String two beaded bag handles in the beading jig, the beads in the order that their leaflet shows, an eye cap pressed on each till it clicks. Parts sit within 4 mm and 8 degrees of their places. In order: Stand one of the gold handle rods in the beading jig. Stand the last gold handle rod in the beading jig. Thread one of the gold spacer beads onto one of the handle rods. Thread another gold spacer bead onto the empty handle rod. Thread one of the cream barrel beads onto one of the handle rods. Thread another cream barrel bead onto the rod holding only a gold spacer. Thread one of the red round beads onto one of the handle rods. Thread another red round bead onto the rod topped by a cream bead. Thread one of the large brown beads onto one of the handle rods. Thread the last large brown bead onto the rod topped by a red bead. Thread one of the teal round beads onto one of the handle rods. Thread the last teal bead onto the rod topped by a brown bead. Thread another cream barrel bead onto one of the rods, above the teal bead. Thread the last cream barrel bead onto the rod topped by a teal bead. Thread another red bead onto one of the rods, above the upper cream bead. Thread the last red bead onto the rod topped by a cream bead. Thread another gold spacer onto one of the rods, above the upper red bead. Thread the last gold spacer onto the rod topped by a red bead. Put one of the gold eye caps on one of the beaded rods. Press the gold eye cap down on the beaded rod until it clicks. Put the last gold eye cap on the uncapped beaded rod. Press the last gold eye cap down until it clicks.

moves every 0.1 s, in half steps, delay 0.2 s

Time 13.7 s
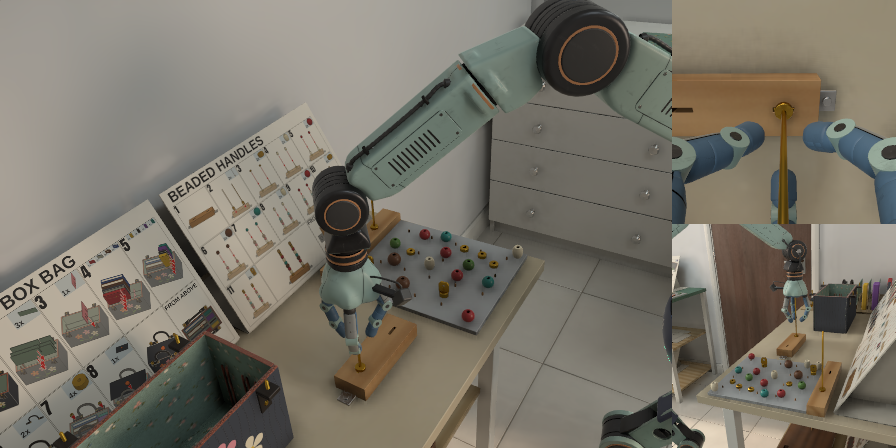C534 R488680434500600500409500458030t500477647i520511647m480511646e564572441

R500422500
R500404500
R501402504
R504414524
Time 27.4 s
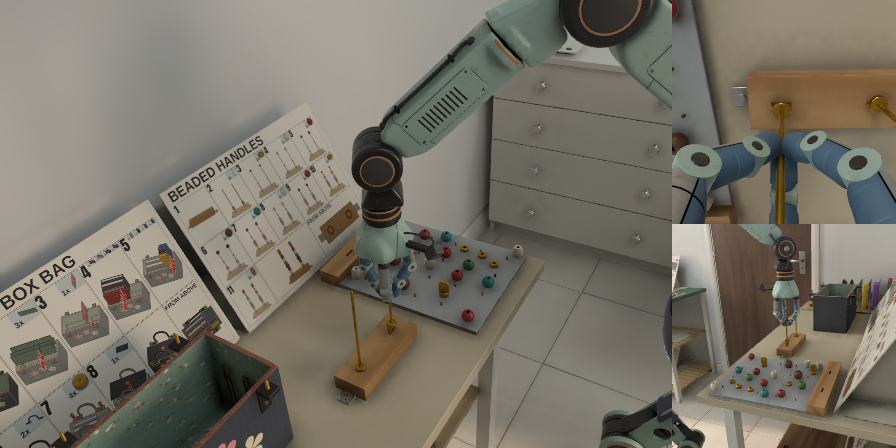C534 R502676454500600501409500459000t500490647i506503647m493504646e572562450

R500510500
R500510500
R500512500
R500510500
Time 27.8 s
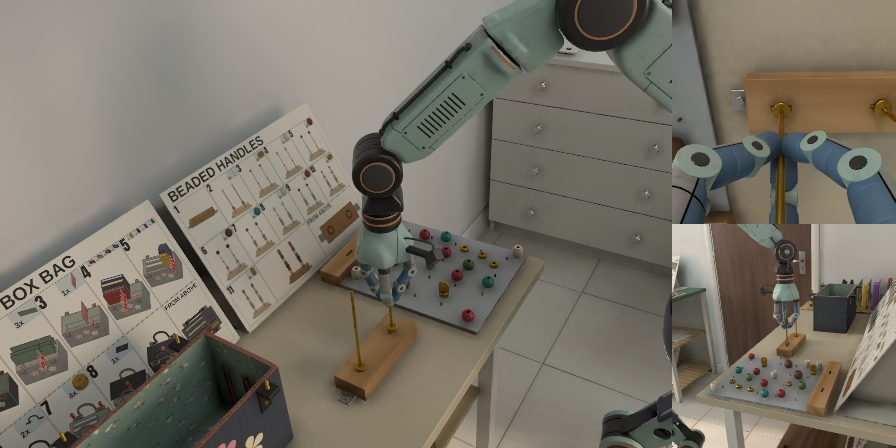C534 R502679454500600501409500459000t500490647i506503647m493504646e571563450

R502506499
Rt500509496m507494495
Ri491493494m509493494
Rt500510495i490492493m510492493
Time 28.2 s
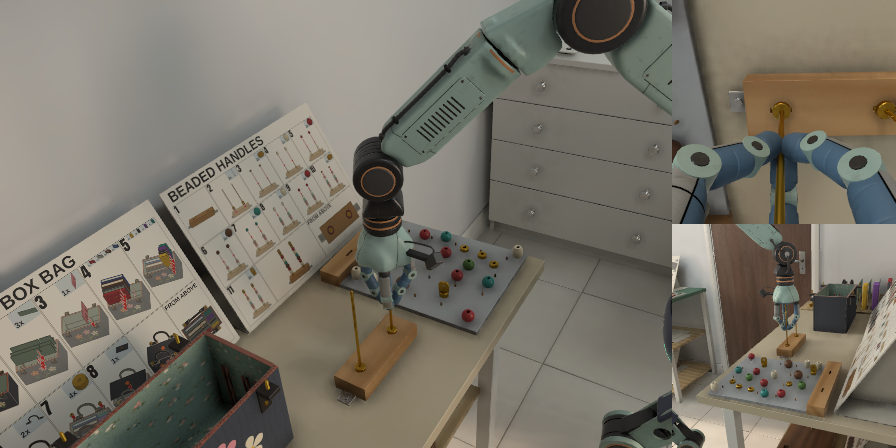C534 R502680454500600501409500459000t500490647i506503646m493504646e571564450

R500506500i491492494m509493494
Rt500498501i501498500m500498500
Rt500472507i520510507m476513507
Rt500447506i544526507m453527506
Rt500436498i553532502m445533501
Ri543526496m461524496
Rt500479494i526516494m475515493
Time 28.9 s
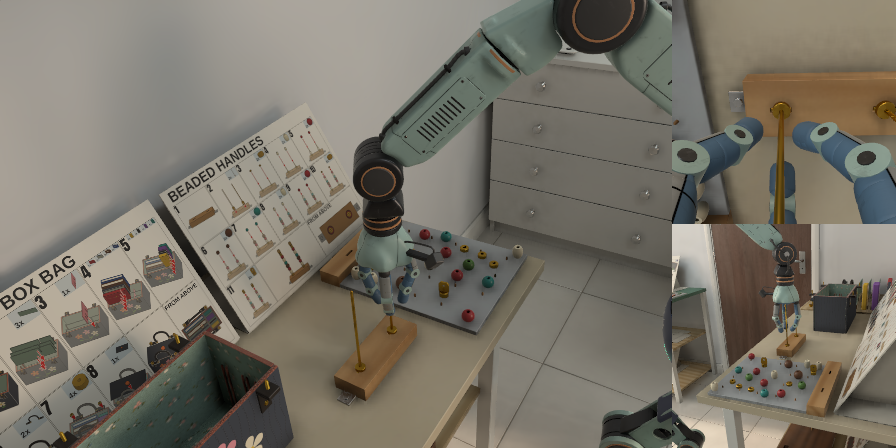C534 R502680454500600500409500459089t500442654i542523655m454526654e571564450

Rt500492497i516510494
Rt500496498m493504497
Rt500497499
hold
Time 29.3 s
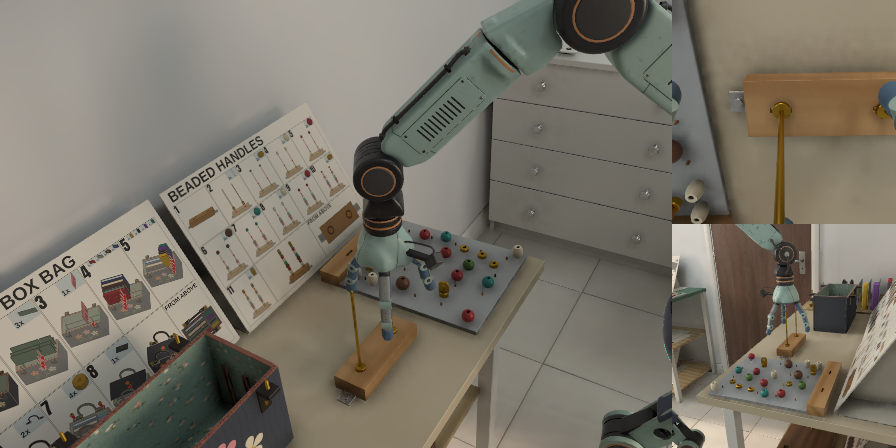C534 R502680454500600500409500459142t500419647i569540648m430540647e571564450

Rt500502500i498499500m502499500
R500496500t500513500i490494500m510494500
R500484500i490494500m510494500
R500458500t500510499i491495499m509495499
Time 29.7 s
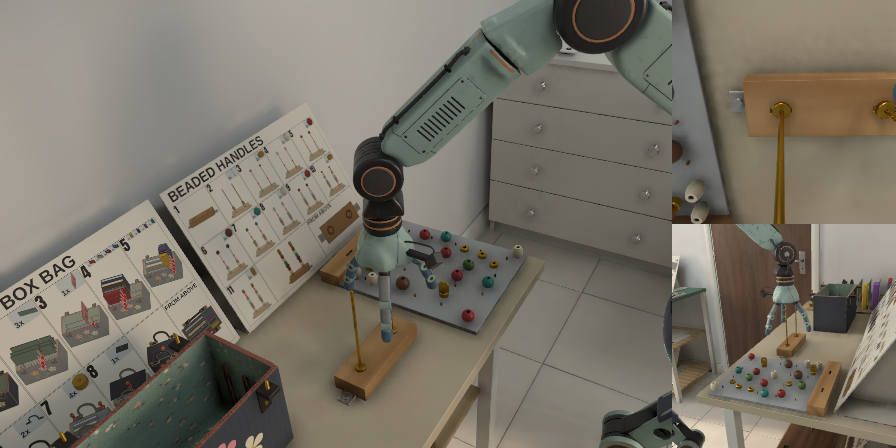C534 R502680454500600500409500459142t500419647i569540647m431540647e571563450

R502430499500496500500t500506499i491495499m509495499
R502410501499492498500t500505500i490495500m510494500
R503404503499490498500t500506500i490494500m511494500
R518432526500488500500t500506500i489494500m511494500
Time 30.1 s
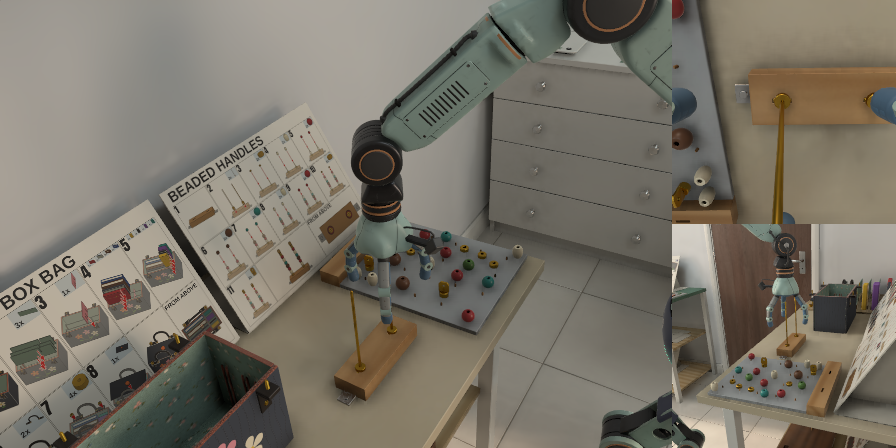C534 R502669454500600500410500457115t500433646i556532646m444532646e577558450

R540476555500486500500t500508500i490494500m511494500
R554512574499486498500t500508500i490494500m511494499
R555532578499488498500t500509500i490494495m511494494
R555542578500488500500t500509500i490494492m510494491
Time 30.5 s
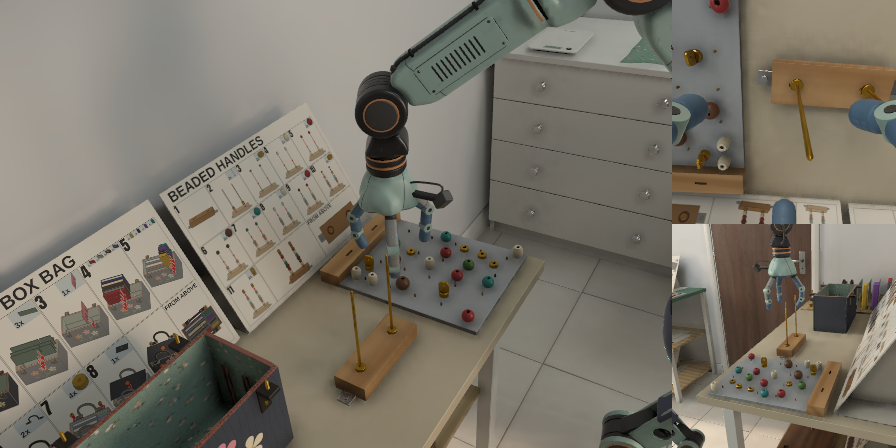C534 R508658462500600500414500449090t500442646i544525647m457525646e584552453

R555542578500486500500t500509500i488493487m511493488
R557540578500486500500t500511495i489494490m510494491
R556542576500488500500t500512492i490494494m509495495
R554542576502488499500t500512489i491495498m508495498
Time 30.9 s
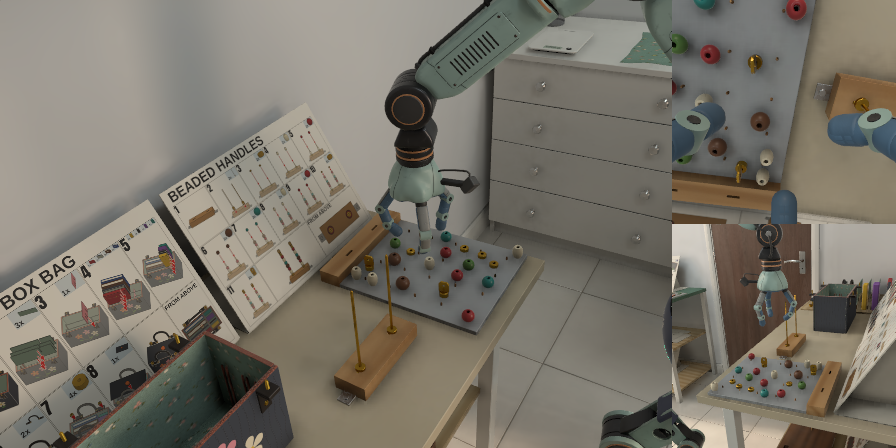C534 R522668483500600499421500439056t500455645i528516635m473516634e587551461

R552540577502488499500t500513491i495497500m505497500
R555540578502486499500t500510494i495497500m504497500
R557542578502486499500t500507497m503499500
R550544569500490500500t500505499m502499500
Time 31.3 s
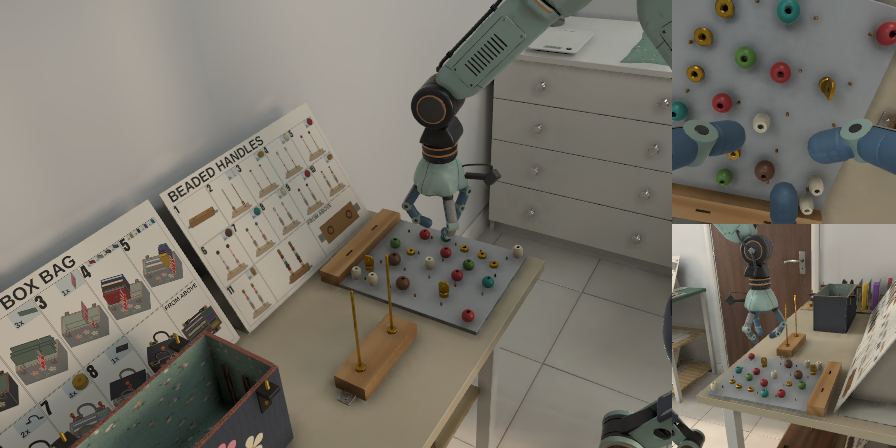C534 R534677500500600500427500431034t500471634i520512633m480511633e588553469

R541544559500492500500t500504500
R528542540502494499500t500504500
R513534517t500504499i498499499m502499499
R504520505t500501500i500500499m501500500
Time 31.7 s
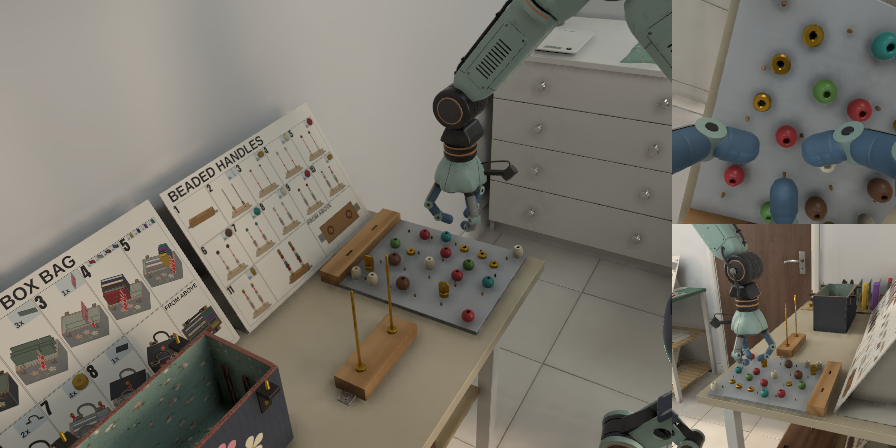C534 R542685512500600499432500427028t500476633i518510633m482510633e588557477

R500506500t500502500i501500500m500500499
Ri501500500m499500500
hold
hold
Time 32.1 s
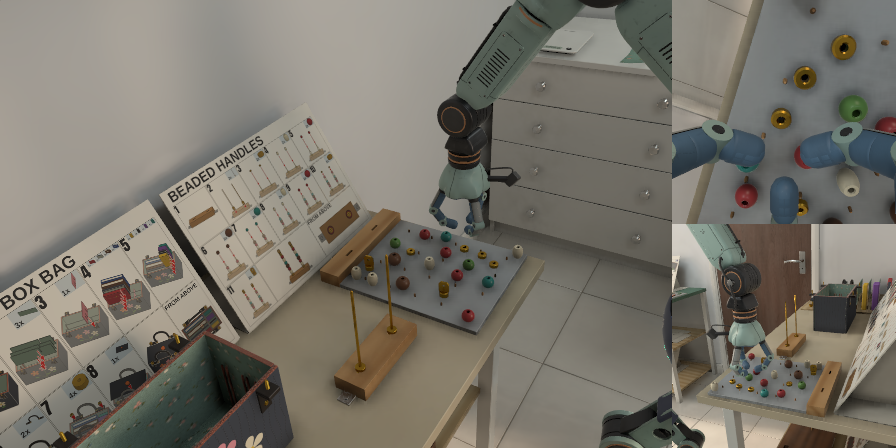C534 R543689514500600500432500427025t500479632i518510632m483510632e587559478

R501510502
R501526504
R501546504
R501564502
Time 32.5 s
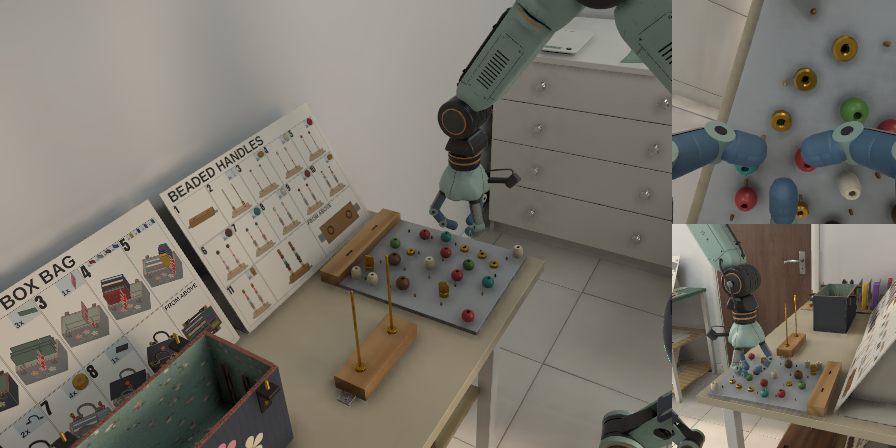C534 R543693514500600500432500427025t500480633i518510632m482510632e585560479

R498558501
R500540500
R500520500
hold
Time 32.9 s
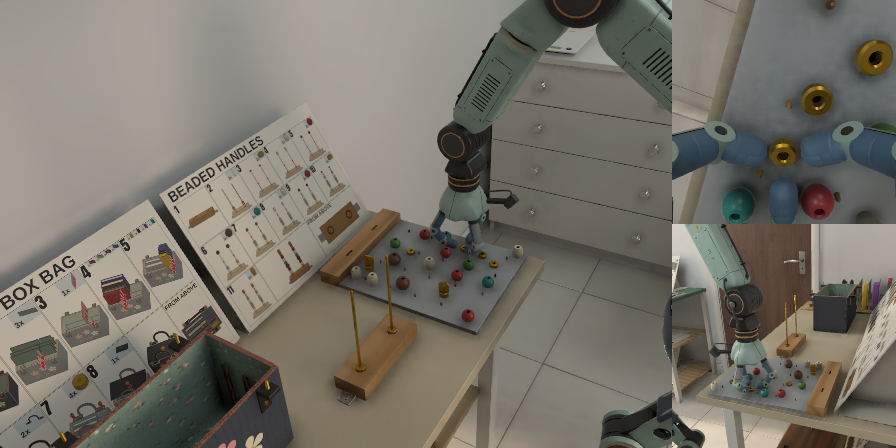C534 R543704514500600500432500427025t500480633i518510632m482510632e580567483

hold
Rt500505501i496498501m504498501
hold
Rt500504500i496498500
R500502500t500504500i495498500m505498500
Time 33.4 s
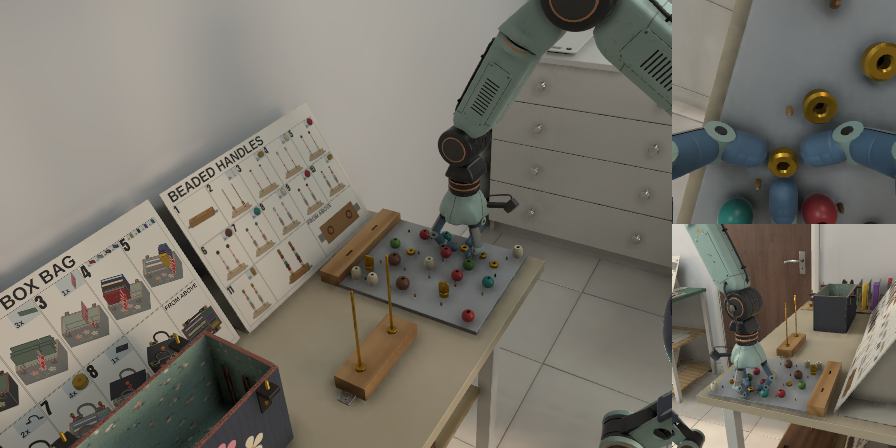C534 R543704514500600501432500427020t500483633i516509633m484509633e580568484

Rt500504500i495498500m505498500
Rt500499500i500501500m505497500
R500502500t500501498i497499498m502499498
R502502499t500502497i496497496m504498496
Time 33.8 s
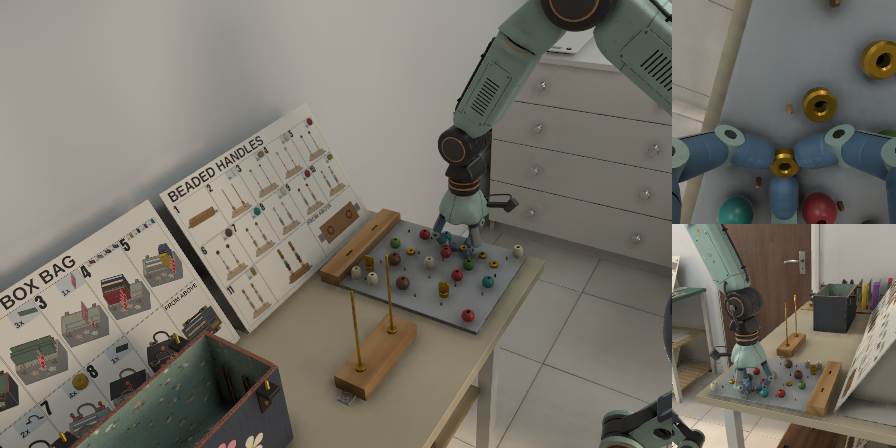C534 R543704514500600501432500427015t500484633i514508633m487508633e580568484

R502500499t500503498i495497497m503498497
hold
Ri496498498
Rm503499499
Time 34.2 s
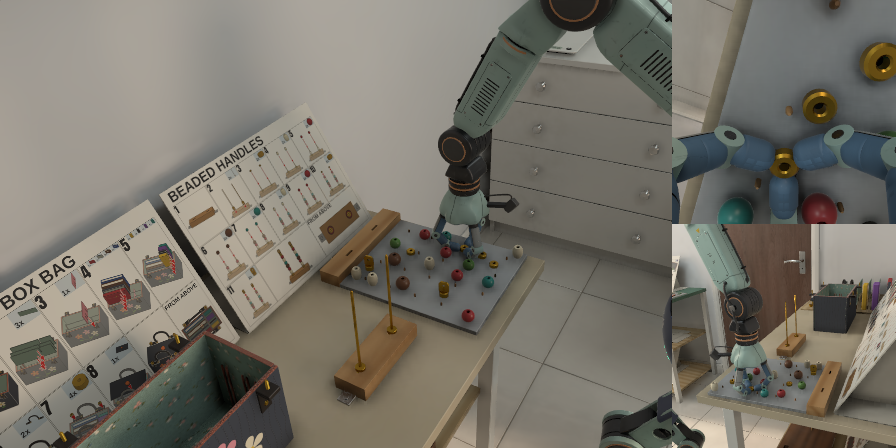C534 R543704514500600500432500427014t500485632i513507632m487507632e580568484

hold
R500496500
R500486500
R499468498
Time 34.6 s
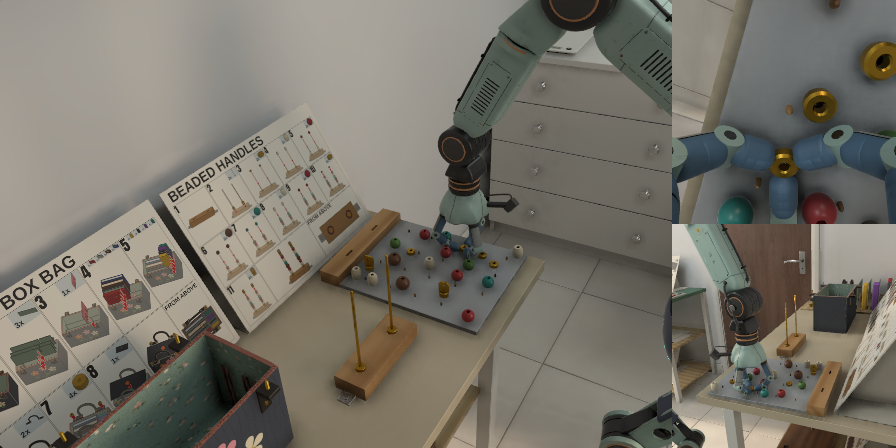C534 R543703514500600500432500427014t500485632i513507632m487507632e580567483

R498442494
R489426484
R473426464
R459432443
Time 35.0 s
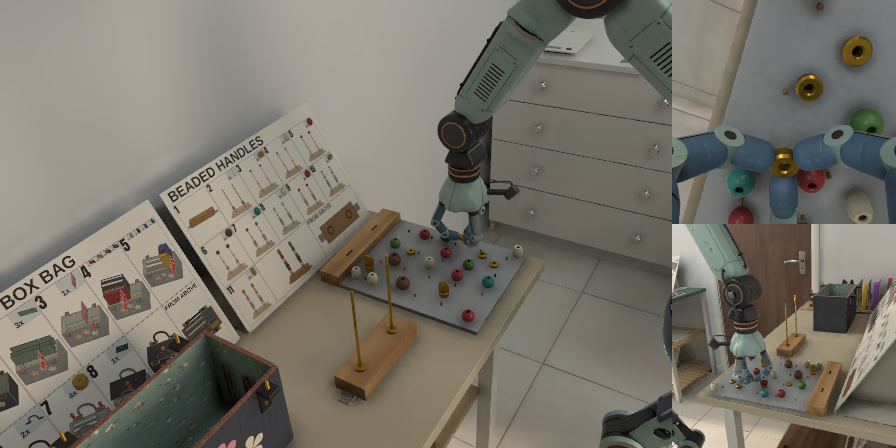C534 R542692513500600501432500427014t500485632i513507632m487507632e585560479

R451442428
R448448425
R446450426
R444450426
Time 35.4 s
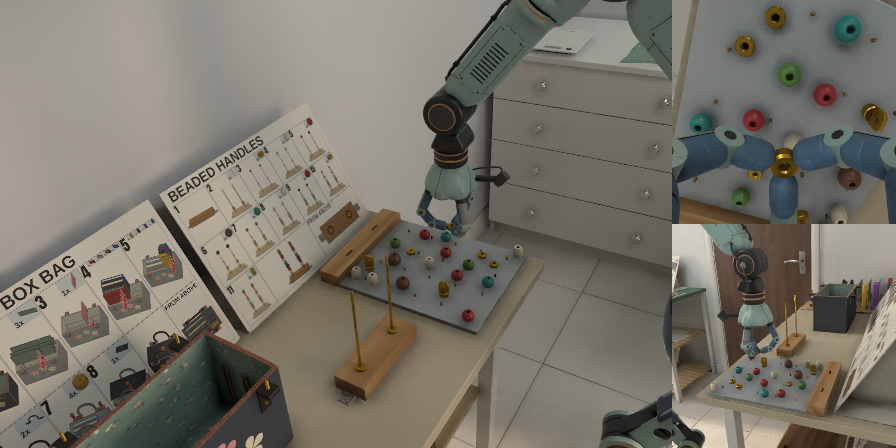C534 R531677496500600501432501427014t500485632i513507632m487507632e587554468

R446450424
R446450426
R447450427
R446452426
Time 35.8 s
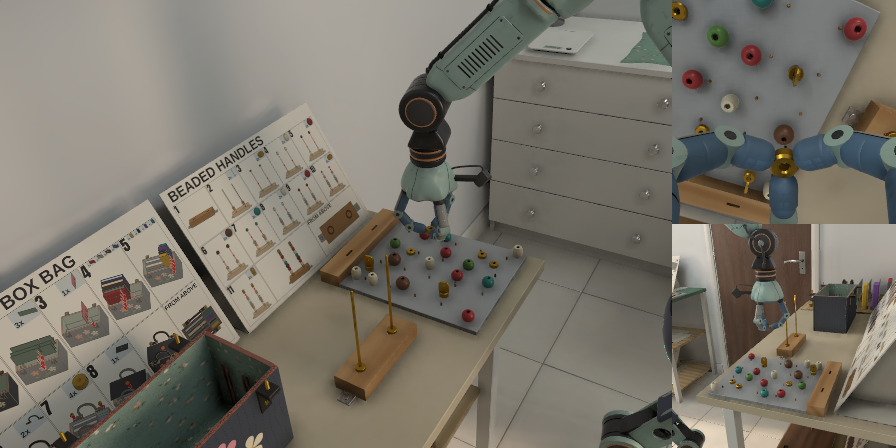C534 R519665479500600501432501427014t500485632i513507632m487507632e587551460

R446452424
R446458424
R440464419
R440474419
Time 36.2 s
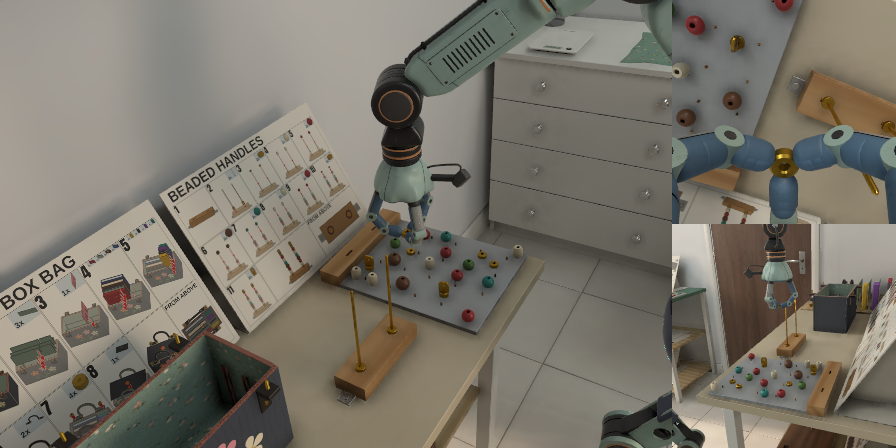C534 R507655461500600501432501427014t500485632i513507632m487507632e585552453

R439484415
R440494417
R444500424
R453502434
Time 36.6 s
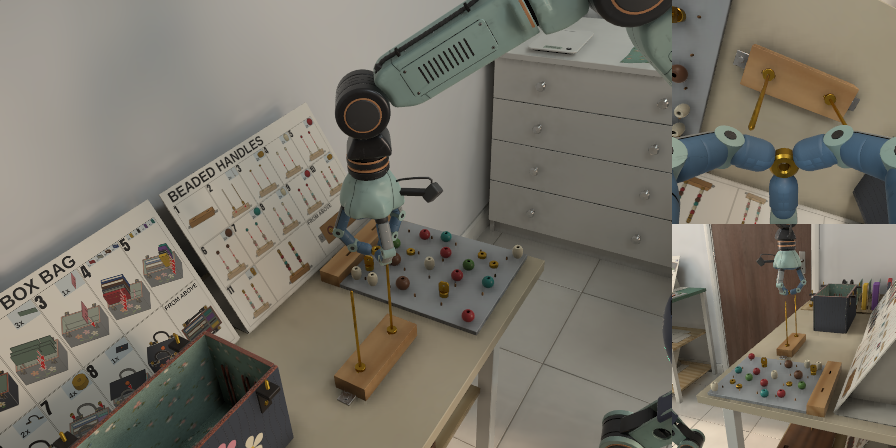C534 R494652443500600500432501427014t500485632i513507632m487507632e577557446

R469504455
R481502474
R491500490t500502499i497497498m503498497
hold
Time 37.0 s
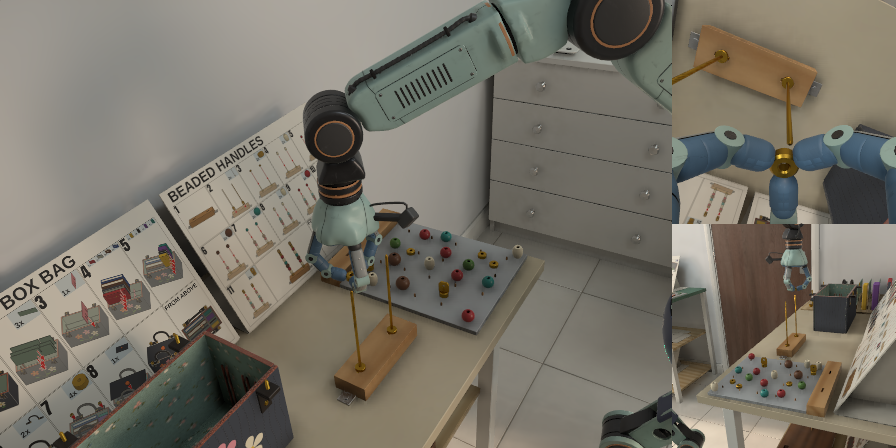C534 R488653434500600500432500427014t500485632i513507632m487507632e571563441

hold
R502514501
R503526503
R503530503
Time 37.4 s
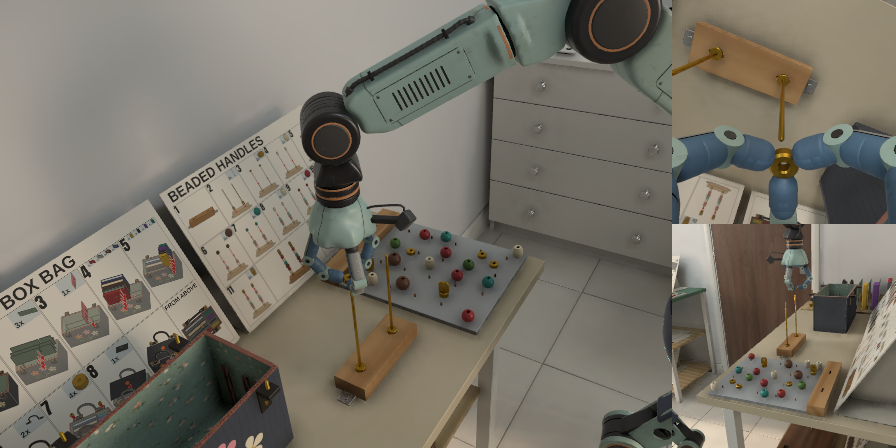C534 R488654434500600500432500427014t500485632i514507632m487507631e570564441

R501534502
R500546500
R500558500
R500566500
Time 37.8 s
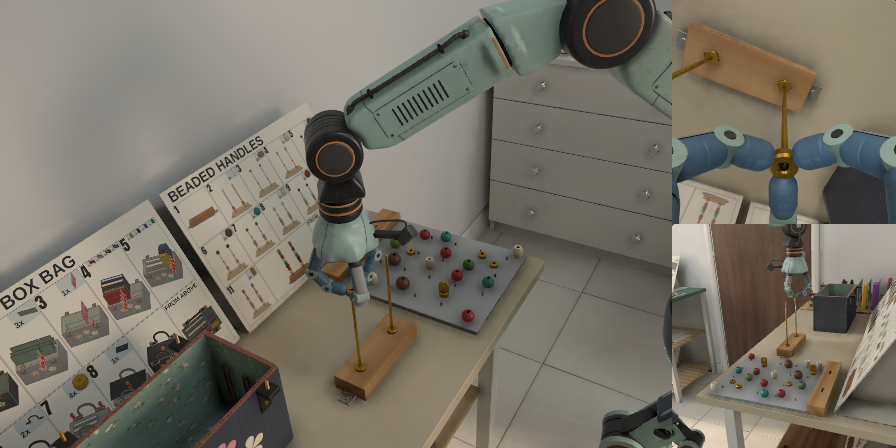C534 R488664434500600500432500427014t500485632i514507632m487507631e568566441

R500570500
R500558500
R498538501m502499499
R500520500
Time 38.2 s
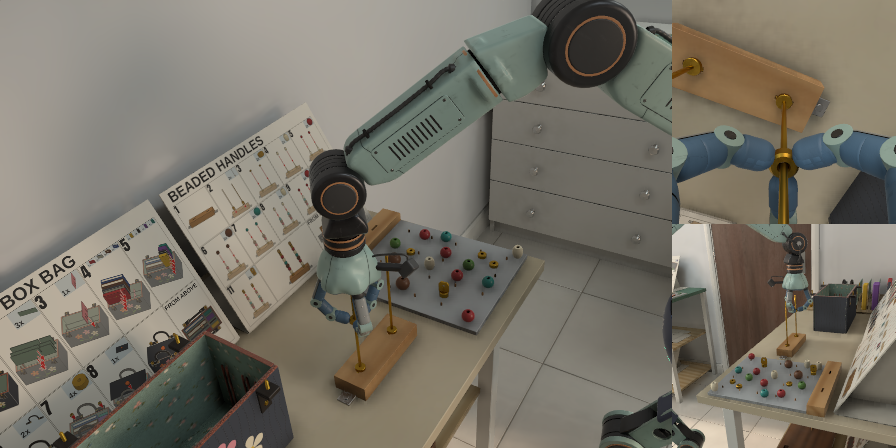C534 R488677434500600500432500427014t500485632i514507632m487507631e564571441

R500506500
hold
hold
Rt500501500i498499499m501499500
Rt500501500i499500500m501500500
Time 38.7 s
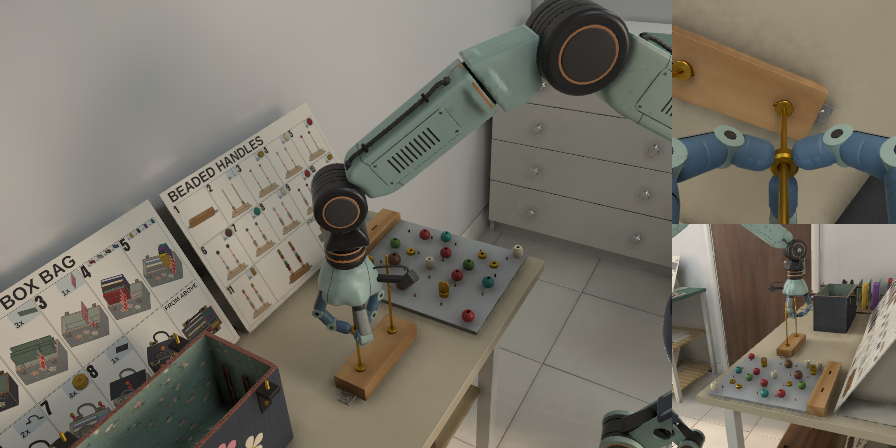C534 R488679434500600500432500427014t500485632i514507632m487507632e563572441

Rt500498500i502501500m498501500
Rt500496500i504502500m496502500
hold
Rt500497500
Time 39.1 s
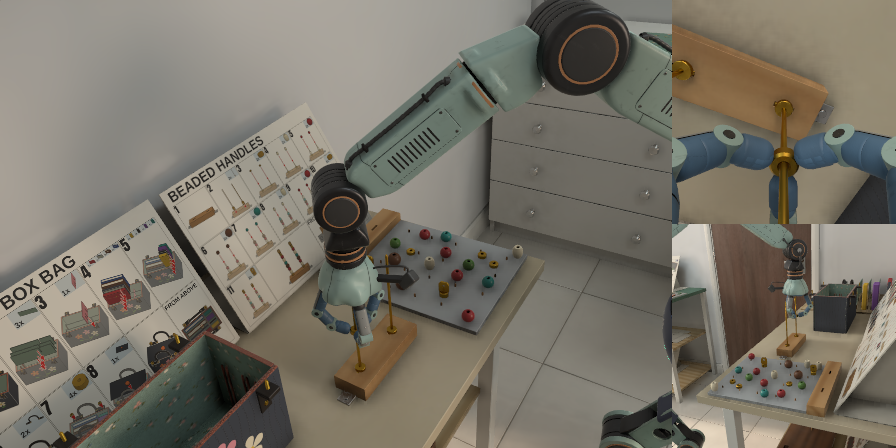C534 R488679434500600500432500427018t500483633i515508633m485508632e563572441

Ri501501500m499501500
hold
R500492500i500501500
R500480500
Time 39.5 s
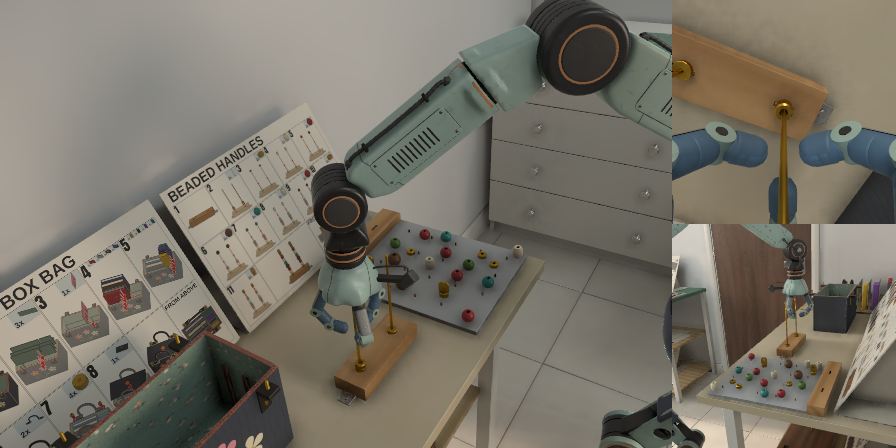C534 R488679434500600500432500427024t500480633i517509633m483509632e563572441

R500456500m499501500
R502428499
R502406501500504500500
R503398503499510498500
